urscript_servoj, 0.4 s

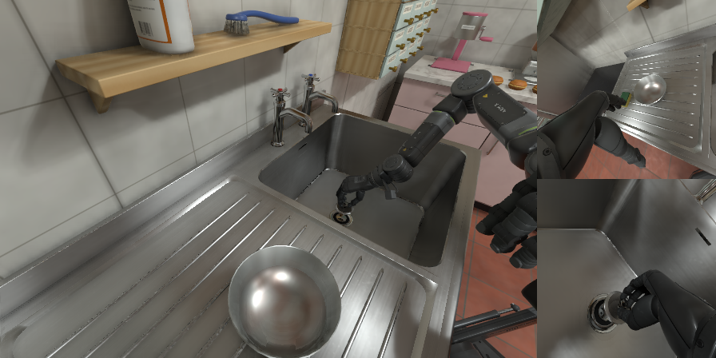R joints 58 105 -94 124 9 -36 96, 326 -509 696, 5 -7 -100, 92 -39 7, 10, tips 16 33 124, 22 62 126, 4 54 125, -12 51 122, -27 53 110. L joints 130 9 -63 87 82 -115 75, 436 -22 1185, 0 0 -100, -100 0 0, 96, tips 15 12 123, 21 -106 124, 4 -106 125, -13 -107 122, -28 -104 102. Torso joints 179. Camera 709 82 1347, -11 -76 -65, -99 13 2
servoj([1.0077, 1.8353, -1.6370, 2.1625, 0.1614, -0.6356, 1.6775]) # right
rq_move(228) # right
set_thumb([0.016, 0.033, 0.124]) # right
set_index([0.022, 0.062, 0.126]) # right
set_middle([0.004, 0.054, 0.125]) # right
set_ring([-0.012, 0.051, 0.122]) # right
set_little([-0.027, 0.053, 0.110]) # right
servoj([2.2766, 0.1539, -1.1020, 1.5177, 1.4236, -2.0125, 1.3064]) # left
rq_move(0) # left
set_thumb([0.015, 0.012, 0.123]) # left
set_index([0.021, -0.106, 0.124]) # left
set_middle([0.004, -0.106, 0.125]) # left
set_ring([-0.013, -0.107, 0.122]) # left
set_little([-0.028, -0.104, 0.102]) # left
set_torso([0.179])

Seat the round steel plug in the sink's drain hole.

servoj([1.0125, 1.7946, -1.6809, 2.1295, 0.0950, -0.6388, 1.7357]) # right
rq_move(254) # right
set_thumb([0.017, 0.047, 0.118]) # right
set_index([0.021, 0.048, 0.121]) # right
set_middle([0.004, 0.049, 0.123]) # right
set_little([-0.027, 0.054, 0.110]) # right
